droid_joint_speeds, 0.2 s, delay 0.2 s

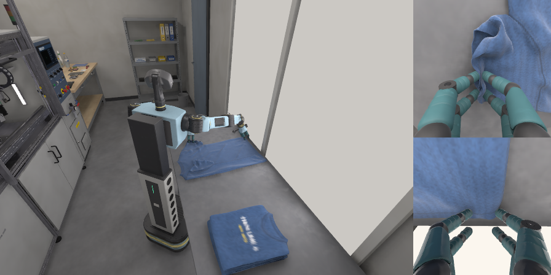R joints 78 37 -108 41 79 -56 -23, 634 -468 844, 23 -33 -91, 79 61 -2, 37, tips 18 -24 131, 19 30 131, -19 26 131, -19 -26 131. L joints 75 10 -103 91 -103 74 -74, 383 -35 837, -5 -2 -100, -92 -38 5, 0, tips 18 6 132, 19 -10 132, -19 -10 132, -19 6 132. Torso joints 731. Base. Camera -853 -682 1810, 77 31 -56, 38 -93 1

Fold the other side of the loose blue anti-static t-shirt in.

[0.01, 0.07, -0.01, 0.10, -0.03, 0.00, 0.04, 0.77, 0.000, 0.017, 0.000, 0.000, 0.016, 0.000, 0.000, -0.015, 0.000, 0.000, 0.015, 0.000, 0.00, 0.00, 0.00, 0.00, 0.00, 0.00, 0.00, 1.00, 0.000, 0.000, 0.000, 0.000, 0.000, 0.000, 0.000, 0.000, 0.000, 0.000, 0.000, 0.000, 0.000, 0.000, 0.000, 0.00]
